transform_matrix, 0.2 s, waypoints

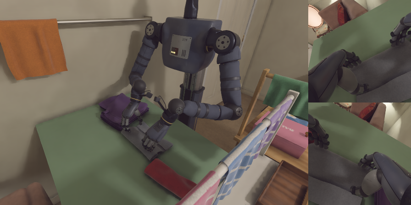R 455 -23 866, -7 25 -97, 99 -12 -11, 62, tips 15 8 124, 21 85 125, 4 85 125, -13 86 122, -28 88 109. L 472 116 867, -13 -23 -97, -99 12 11, 61, tips 15 -9 124, 21 -85 125, 4 -85 125, -12 -86 121, -27 -88 109. Base. Camera 905 490 1441, -65 -55 -53, -66 75 3
right matrix: 0.142 0.987 -0.073 0.455 0.961 -0.120 0.251 -0.023 0.239 -0.106 -0.965 0.866; gripper: 0.062; thumb: 0.015 0.008 0.124; index: 0.021 0.085 0.125; middle: 0.004 0.085 0.125; ring: -0.013 0.086 0.122; little: -0.028 0.088 0.109
left matrix: -0.092 -0.987 -0.130 0.472 -0.967 0.120 -0.225 0.116 0.238 0.105 -0.966 0.867; gripper: 0.061; thumb: 0.015 -0.009 0.124; index: 0.021 -0.085 0.125; middle: 0.004 -0.085 0.125; ring: -0.012 -0.086 0.121; little: -0.027 -0.088 0.109
base: 0.000 0.000 0.000

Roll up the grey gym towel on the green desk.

right matrix: 0.147 0.984 -0.096 0.467 0.959 -0.119 0.256 -0.024 0.240 -0.130 -0.962 0.855; gripper: 0.069; thumb: 0.015 0.003 0.124; index: 0.021 0.090 0.125; middle: 0.004 0.090 0.125; ring: -0.013 0.091 0.122; little: -0.028 0.092 0.108
left matrix: -0.085 -0.984 -0.158 0.484 -0.967 0.120 -0.226 0.115 0.241 0.134 -0.961 0.856; gripper: 0.069; thumb: 0.015 -0.004 0.124; index: 0.021 -0.090 0.125; middle: 0.004 -0.090 0.125; ring: -0.012 -0.091 0.121; little: -0.027 -0.092 0.108
